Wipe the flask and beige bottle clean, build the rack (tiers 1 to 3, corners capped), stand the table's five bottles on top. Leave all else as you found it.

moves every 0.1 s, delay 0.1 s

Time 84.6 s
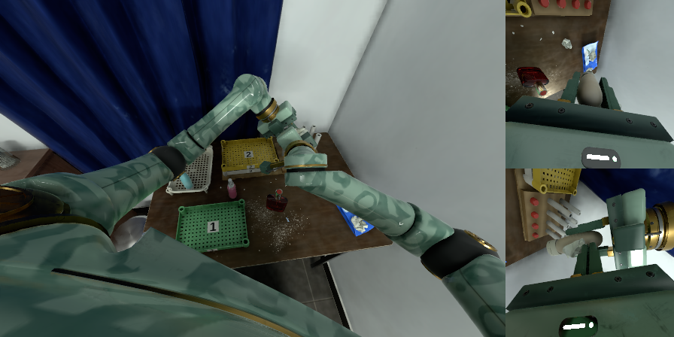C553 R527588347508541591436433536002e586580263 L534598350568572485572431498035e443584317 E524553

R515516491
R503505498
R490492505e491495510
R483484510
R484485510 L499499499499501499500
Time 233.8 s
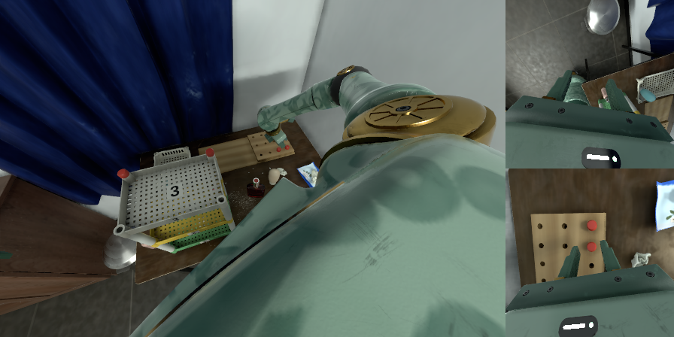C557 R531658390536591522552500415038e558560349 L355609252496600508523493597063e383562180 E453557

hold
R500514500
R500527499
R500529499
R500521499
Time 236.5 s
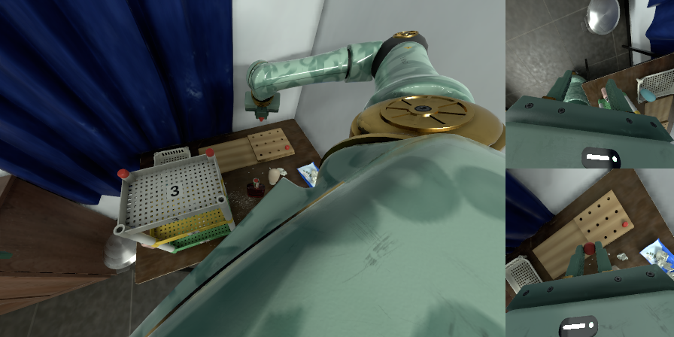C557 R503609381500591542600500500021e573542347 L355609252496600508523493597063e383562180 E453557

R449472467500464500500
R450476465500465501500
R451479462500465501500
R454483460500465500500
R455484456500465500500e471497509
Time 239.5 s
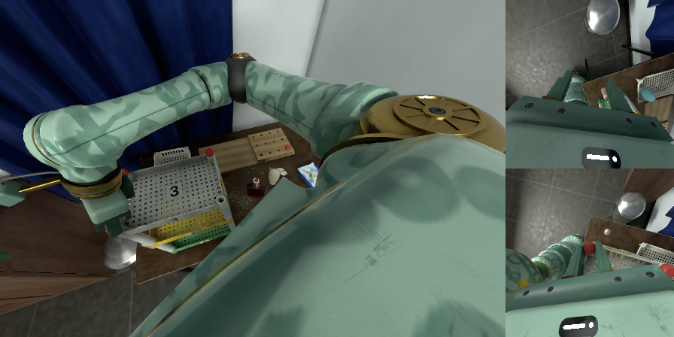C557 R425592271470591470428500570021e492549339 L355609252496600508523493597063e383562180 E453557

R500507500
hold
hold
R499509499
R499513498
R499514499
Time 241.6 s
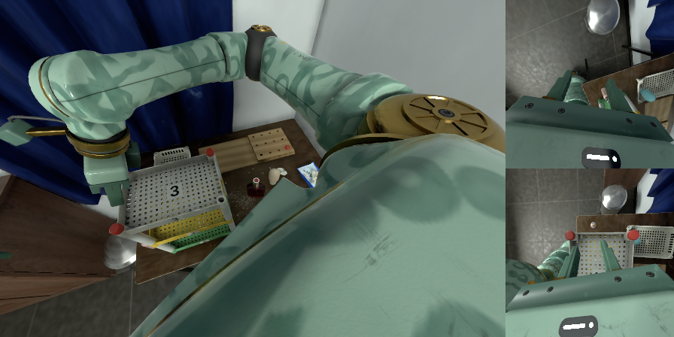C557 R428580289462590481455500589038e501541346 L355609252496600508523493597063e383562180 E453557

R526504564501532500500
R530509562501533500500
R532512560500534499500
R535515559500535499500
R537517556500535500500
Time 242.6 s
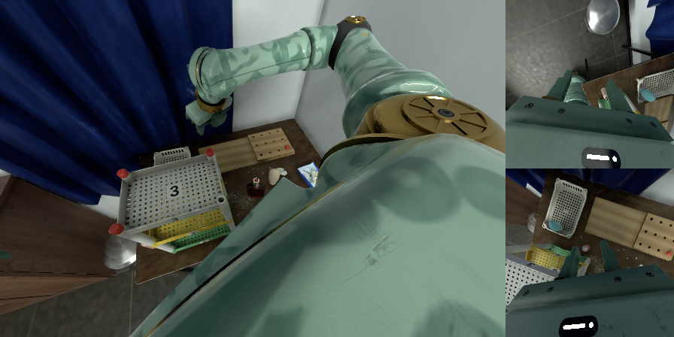C557 R464594349469590530570500571038e548540355 L355609252496600508523493597063e383562180 E453557

R547524540500535500500
R548524538501535500500
R549525536501536499500
R551527533500535499500
R553529532500535500500
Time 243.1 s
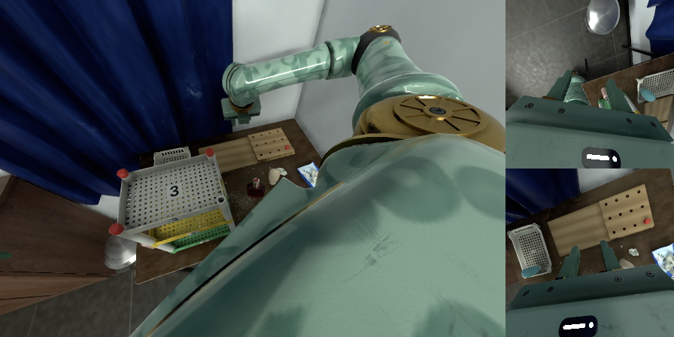C557 R489607370494590542599500515038e563542351 L355609252496600508523493597063e383562180 E453557

R553531529500535500500
R553532528500534500500
R552534525500533500500
R552536522500532500500
R552540519500531500500
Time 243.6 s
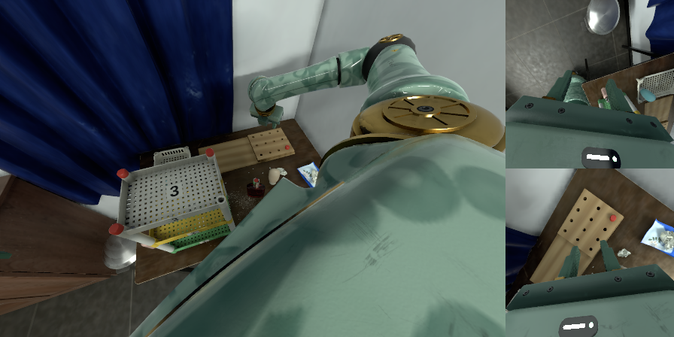C557 R517625385520591537588500453038e571545348 L355609252496600508523493597063e383562180 E453557

R550543516500529500500
R545547513500528500500e489511503
R537549509500524500500e484515504
R524545506500516500500
R514539502500508500500
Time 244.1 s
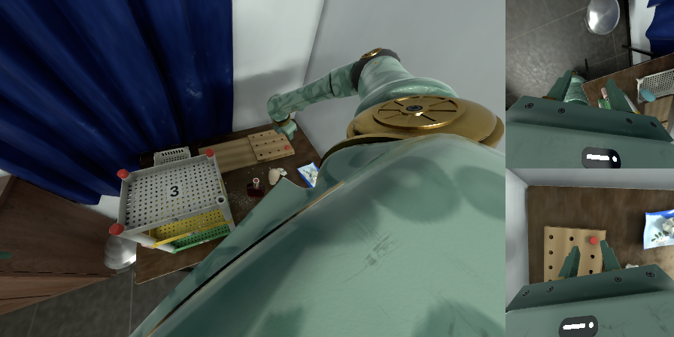C557 R541649393536590523555499417038e568551348 L355609252496600508523493597063e383562180 E453557

R504522500
hold
hold
hold
R500514500
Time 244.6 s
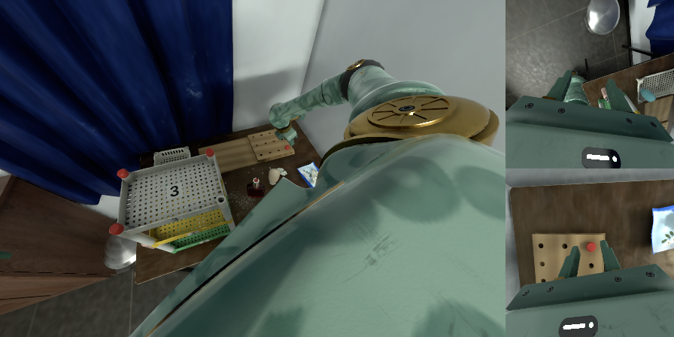C557 R543657393536591522552500415038e563556349 L355609252496600508523493597063e383562180 E453557

R500528500
R500529499
R500521499
R500511499
hold
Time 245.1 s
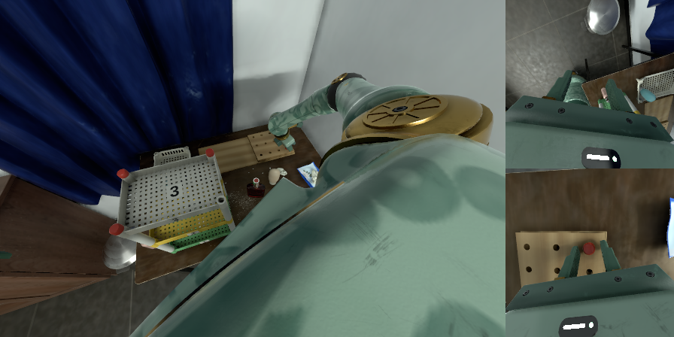C557 R543669393536591522552500415038e558563348 L355609252496600508523493597063e383562180 E453557

R500500500
R500499500500500500462
hold
hold
hold
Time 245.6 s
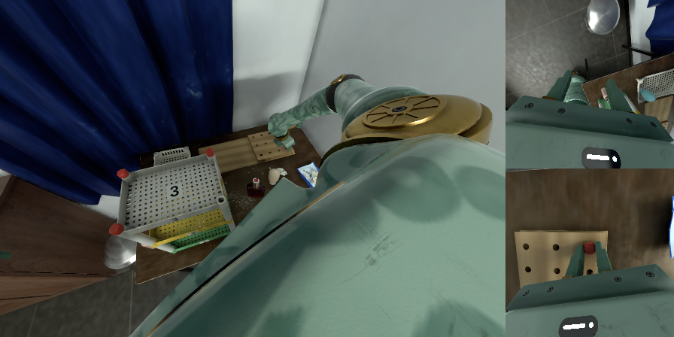C557 R543669393536591522552500415021e557564348 L355609252496600508523493597063e383562180 E453557

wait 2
R500482500500497500500
R498463501500491500500
R491448503500481501500
R482444503500471500500
R473444504500466500500
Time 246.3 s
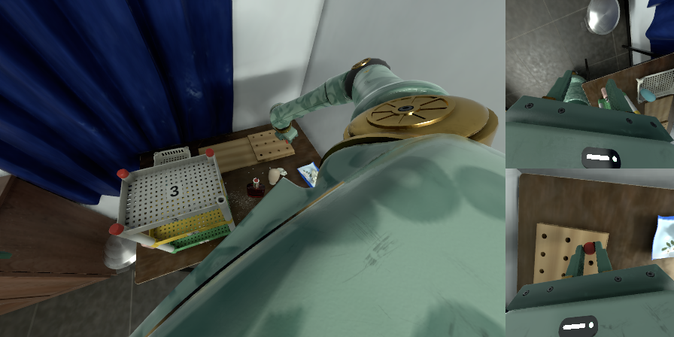C557 R540653394531591529568500427021e565555348 L355609252496600508523493597063e383562180 E453557

R468450503500465500500
R463455502500465500500
R461460501500465500500
R459463499500465500500
R459466497500464500500
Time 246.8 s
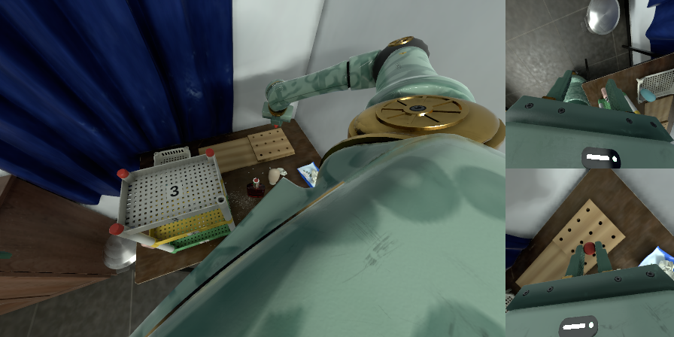C557 R522629395508591541598500482021e576545345 L355609252496600508523493597063e383562180 E453557

R459468494500464501500
R459470493500465501500
R460472491500465500500e496493503
R459473488500464500500
R461474485500465500500
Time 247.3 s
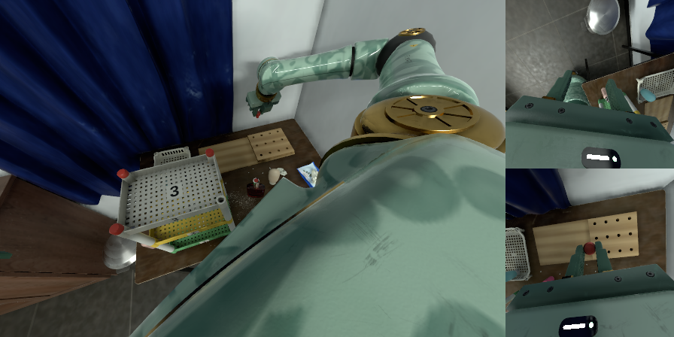C557 R500613391481591538589500545021e576542346 L355609252496600508523493597063e383562180 E453557

R462476483500465501500
R464476481500465501500
R465477478500464500500
R466478474500465500500
R468479472500465500500
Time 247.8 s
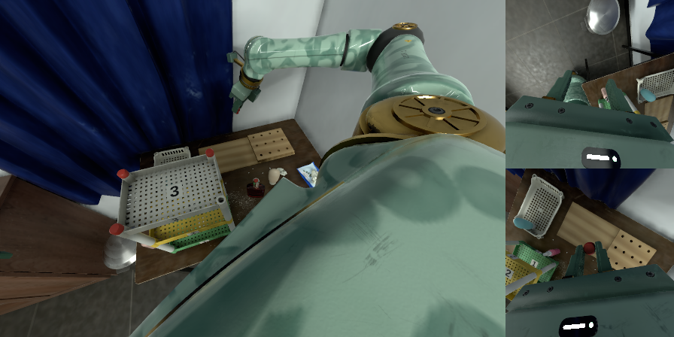C557 R480600381462591518544500590021e571540348 L355609252496600508523493597063e383562180 E453557

R471480469500465500500
R474480465500464500500e482495507
R478481463500465501500
R481482460500465501500
R485484457500465500500
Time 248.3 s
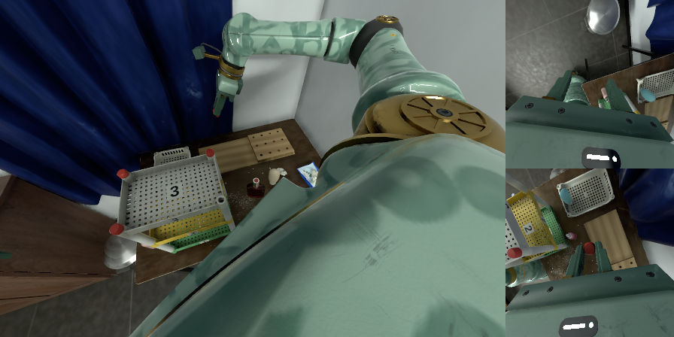C557 R466590363458591492481500598021e562539352 L355609252496600508523493597063e383562180 E453557

R488485455500465500500
R493487453500465500500
R497489451500465500500
R502490450500465500500
R505491448499465500500
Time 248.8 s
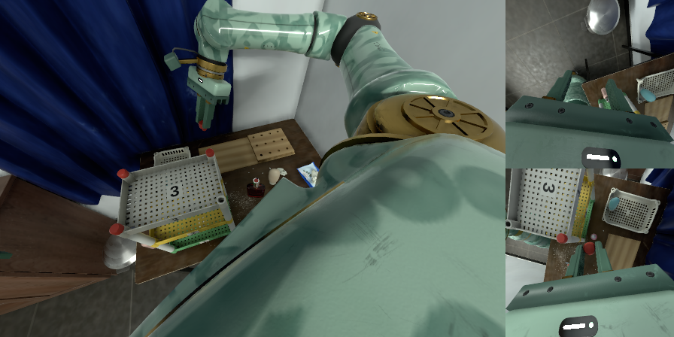C557 R462583338471591469426499567021e551538354 L355609252496600508523493597063e383562180 E453557

R509493447499465500500e479496502
R512495447500466499500
R517498445500465500500
R520501444500465500500
R523505445499467500500
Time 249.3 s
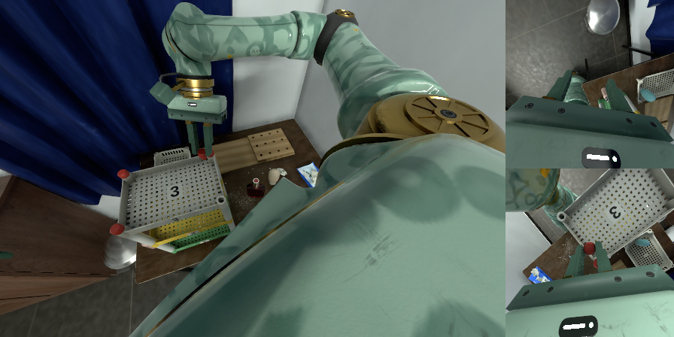C557 R468581310496591458400499509021e541537355 L355609252496600508523493597063e383562180 E453557

R524509449500470499500
R520515461500481499500
R514518475500492500500
R508512488
R503504496
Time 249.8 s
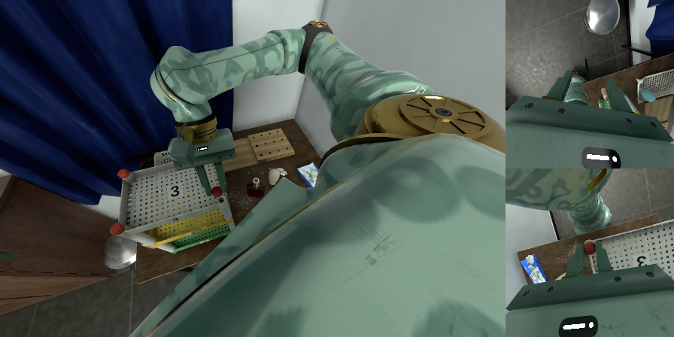C557 R478587289512591460404500472021e530542355 L355609252496600508523493597063e383562180 E453557

hold
hold
hold
R501504500
R501508499
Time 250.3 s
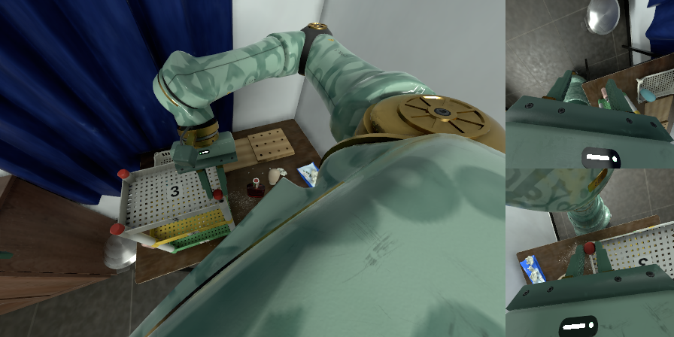C557 R478588289511591459404500473021e530542355 L355609252496600508523493597063e383562180 E453557

R501510499
R500510499
R500511500
R500512501500500500500
R500511499
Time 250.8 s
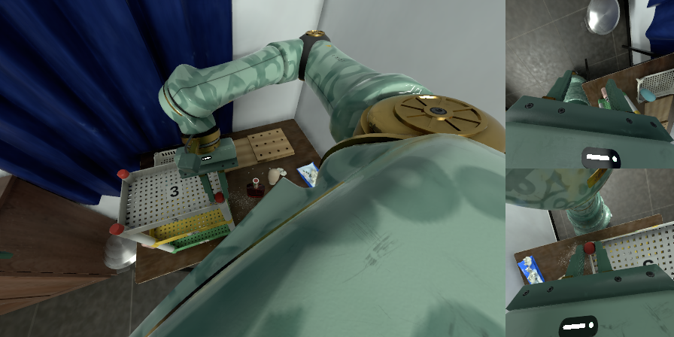C557 R478593289511591459404500473021e530545355 L355609252496600508523493597063e383562180 E453557

R500503500
hold
hold
R500508499
R500513497
R500514498
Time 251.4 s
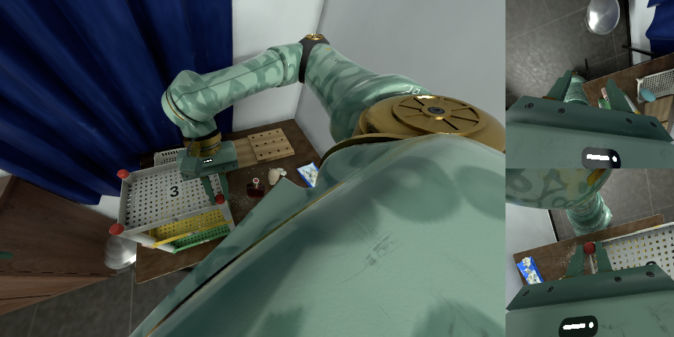C557 R478594289512590459404500473021e531547354 L355609252496600508523493597063e383562180 E453557

R500512499
R499505501
R499499502501500501514
R499498501
hold
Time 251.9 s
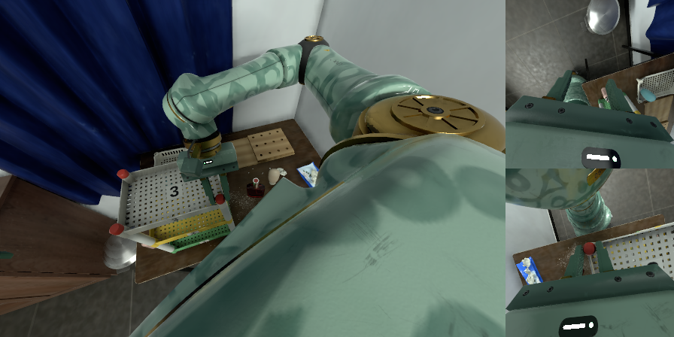C557 R478595289512590458404500473035e531548354 L355609252496600508523493597063e383562180 E453557

R501498500501500500500
hold
hold
hold
R502489504
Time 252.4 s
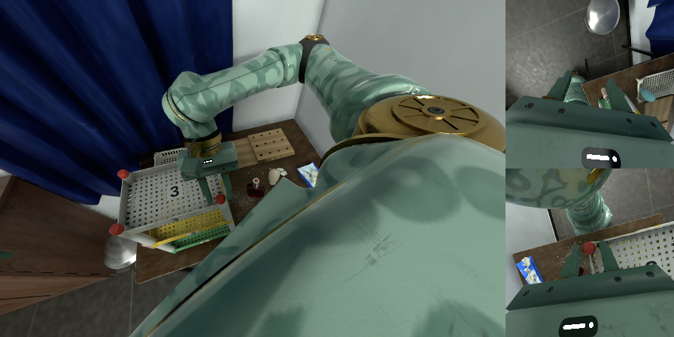C557 R478595289511591459404500473035e531547354 L355609252496600508523493597063e383562180 E453557

R504480511500500500510
R510480528500499500500
R518487544500496501511
R526497553501487503500
R531505557502478505500
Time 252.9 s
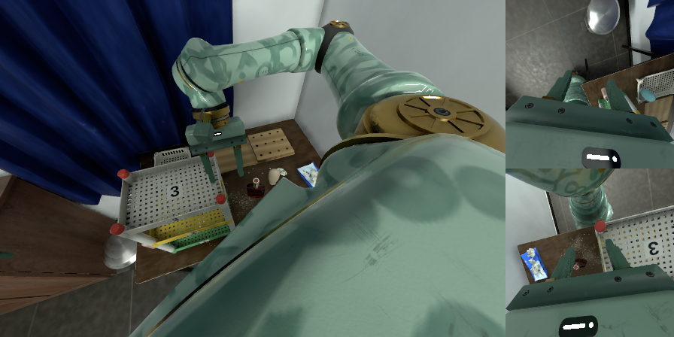C557 R484587303512591460405498468056e541542355 L355609252496600508523493597063e383562180 E453557

R533514554503472506500
R535523551505469506500
R536531546506467506500
R536537542507466506500
R535543537508467506500
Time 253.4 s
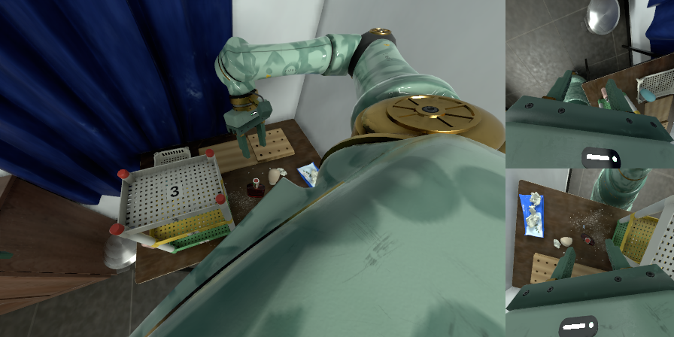C557 R501598330519595474435492425056e562544352 L355609252496600508523493597063e383562180 E453557

R534549532508469506500
R532553525508473505500
R528556520507478504500
R523559514505486503500
R518558509
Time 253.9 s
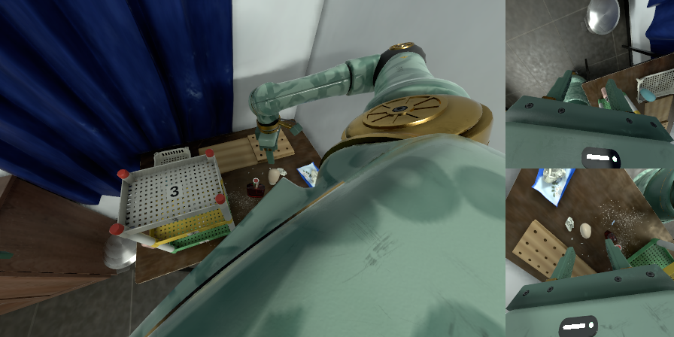C557 R517625344518598495477499403056e576547345 L355609252496600508523493597063e383562180 E453557

R512552504
R507540501
R503524500e495506502
hold
hold
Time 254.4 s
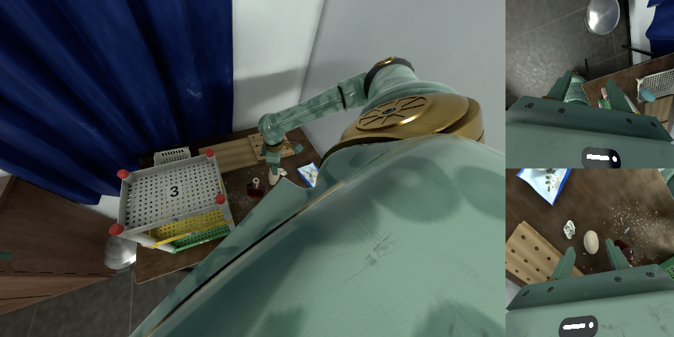C557 R522646346517598496480500402056e575553344 L355609252496600508523493597063e383562180 E453557

hold
R500514499500496500500
R500527499500493500500
R500533499500495500500
R499529500
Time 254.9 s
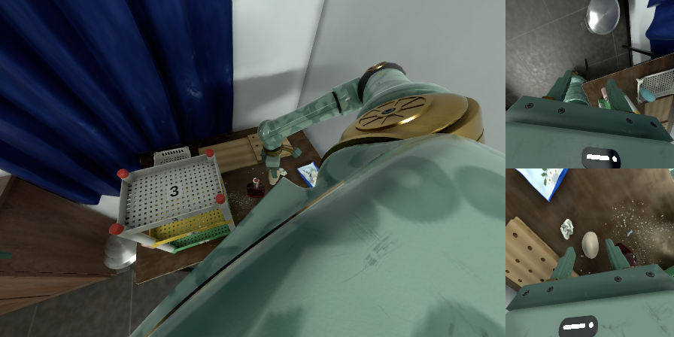C557 R522653345518598497486500401056e573556345 L355609252496600508523493597063e383562180 E453557

R500525499
R500519499
R500510500
hold
hold
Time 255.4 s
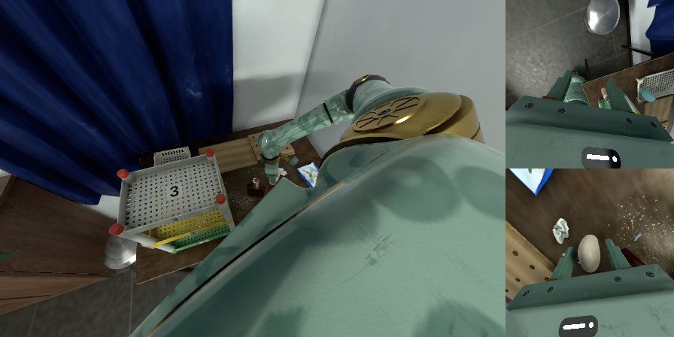C557 R522663345517598498486500401056e569563344 L355609252496600508523493597063e383562180 E453557

R500500499500500500497
hold
R500500500500500500497
hold
R501499500500500500497
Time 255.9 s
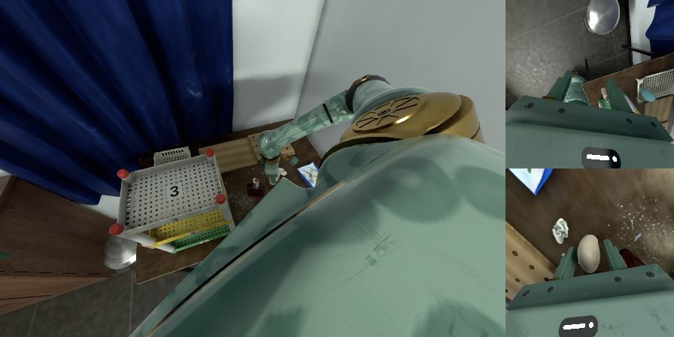C557 R522663345517598498486500401050e569563344 L355609252496600508523493597063e383562180 E453557

hold
R500500500500500500497
hold
R500499499500500500497
hold
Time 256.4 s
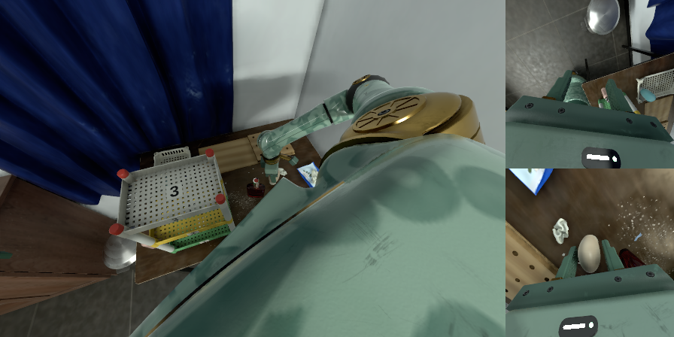C557 R522663345517598498486500401041e569563344 L355609252496600508523493597063e383562180 E453557

R500500500500500500497
R500500500
R500500500500500500497
hold
R500500500500500500497
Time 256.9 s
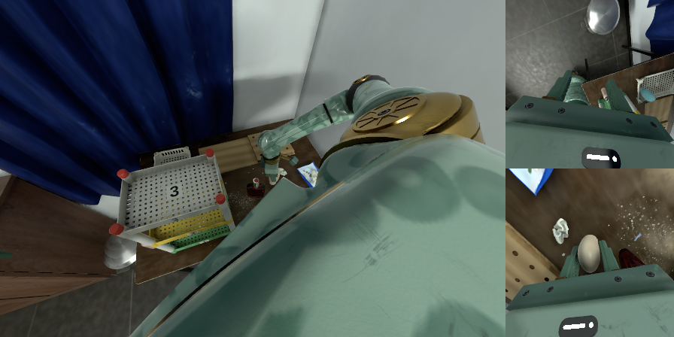C557 R522663345518598498486500401035e569563344 L355609252496600508523493597063e383562180 E453557

hold
R500499500500500500497
hold
hold
R501500499500500500497
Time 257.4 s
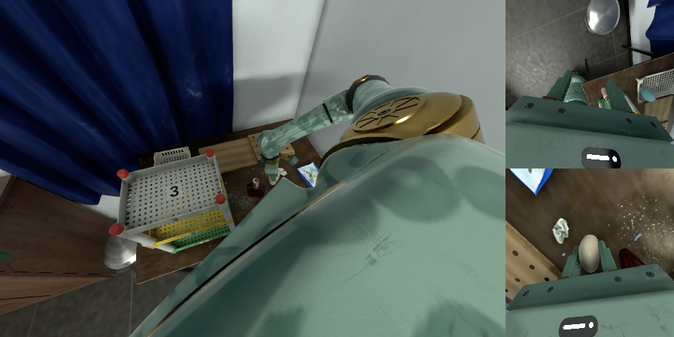C557 R522663345518598497486500401030e568563344 L355609252496600508523493597063e383562180 E453557

hold
hold
R500500500500500500497
R500497500
R500482500500503500500
R499465500500507500500
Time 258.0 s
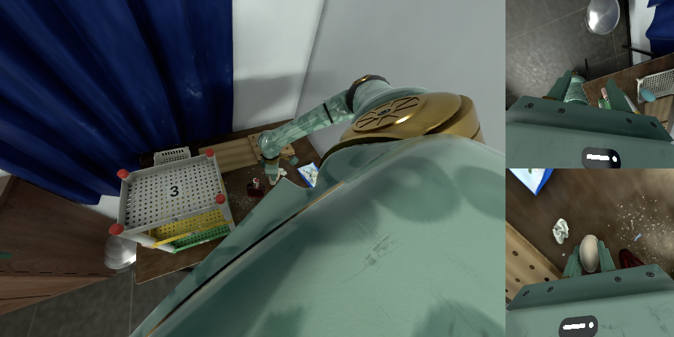C557 R522663345518598497486500401028e569563344 L355609252496600508523493597063e383562180 E453557

R496450500500512500500
R492441500500517500500
R487436500500520500500
R482437500500522500500
R476438500500524500500
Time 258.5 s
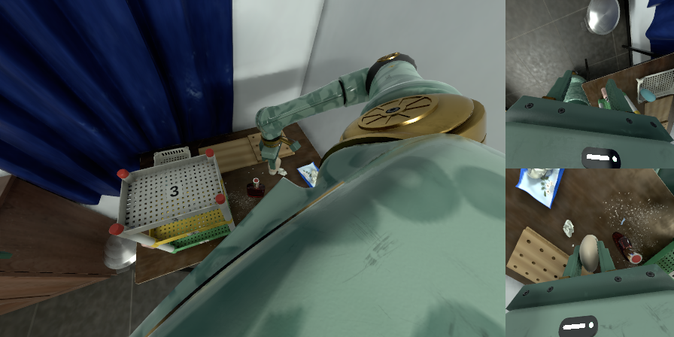C557 R519637345516599494463500407027e575551345 L355609252496600508523493597063e383562180 E453557

R472440500499525500500
R468443498499525500500
R463444497500526499500
R459447495500527499500
R455450493499527500500e463488515
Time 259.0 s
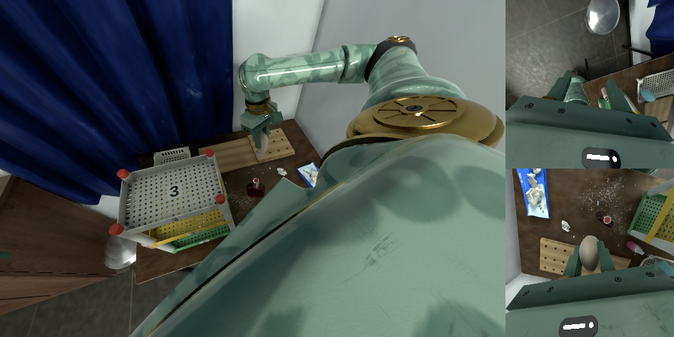C557 R503606345512599487426500433027e569545348 L355609252496600508523493597063e383562180 E453557

R452455490499527500500e459484514
R449457488500527500500
R448464484500526500500
R447468480500526500500
R444472476500526500500
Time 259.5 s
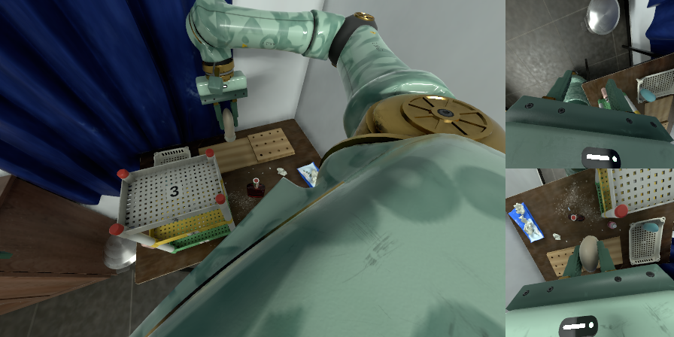C557 R478583339505598483403500476027e547538355 L355609252496600508523493597063e383562180 E453557

R444477473500526501500
R444483468499525501500
R445489464499524501500
R448495461500522501500
R450501458500520501500
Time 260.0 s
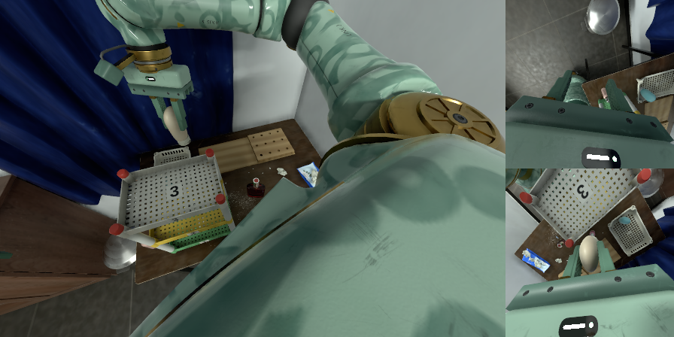C557 R448572324497598483402501521027e520528353 L355609252496600508523493597063e383562180 E453557

R455507457500516501500
R461512458500511501500
R472516466500506501500
R483516476
R492511488
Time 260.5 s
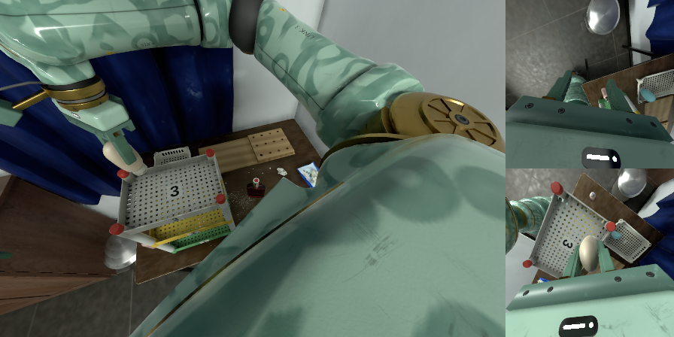C557 R427576303493599485411500545027e497527343 L355609252496600508523493597063e384562180 E453557

hold
hold
hold
R500513499499500500500
R500525498
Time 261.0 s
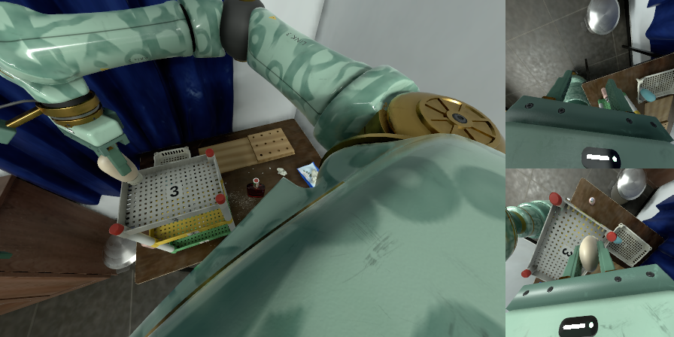C557 R424579300492598485411500545027e494529341 L355609252496600508523493597063e383562180 E453557

R501522498
R501511499
R501506500
R500506500500500501521
R500504500
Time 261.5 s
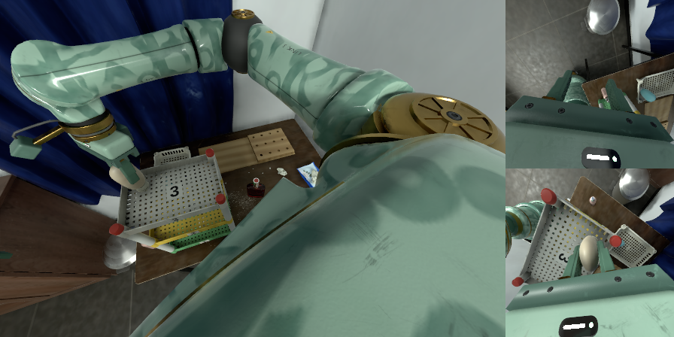C557 R424588299492598484411500545027e494534341 L355609252496600508523493597063e383562180 E453557

R501502500500500500500
hold
hold
R500499499
hold
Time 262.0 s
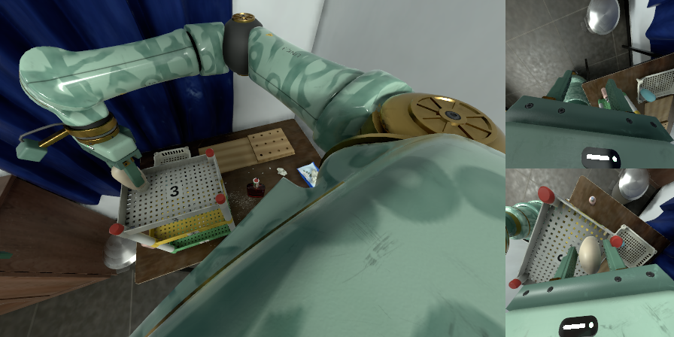C557 R424589300492598484411500545048e494535342 L355609252496600508523493597063e383562180 E453557

hold
hold
R501483500
R503466501
R512456507
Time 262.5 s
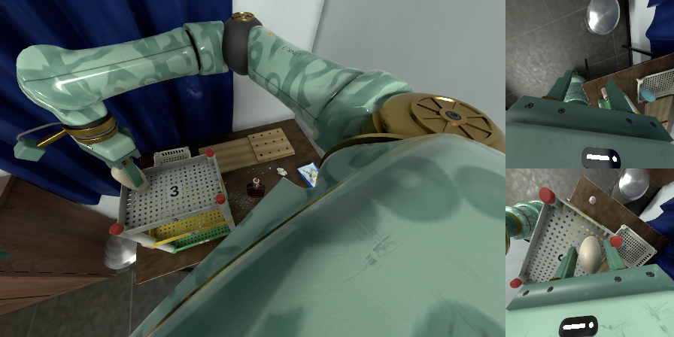C557 R424587299492598484411500545048e494534341 L355609252496600508523493597063e383562180 E453557

R524455514500500500503
R536458521
R546464524500499500500
R553477525500493499500
R557490525500486499500
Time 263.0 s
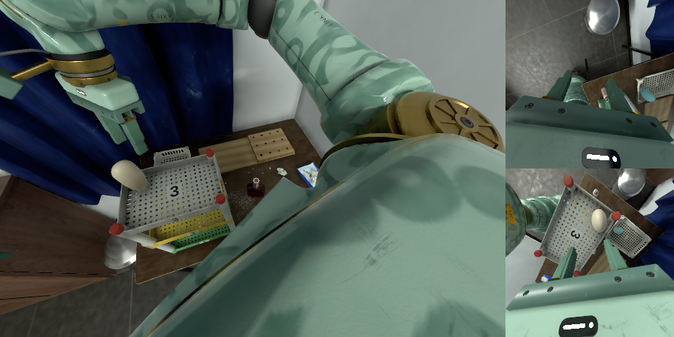C557 R438565307491598484411499545051e508520348 L355609252496600508523493597063e383562180 E453557

R555505523500477499500
R553517521500470499500
R548525517500466499500
R543529514501465499500
R537532512501466499500
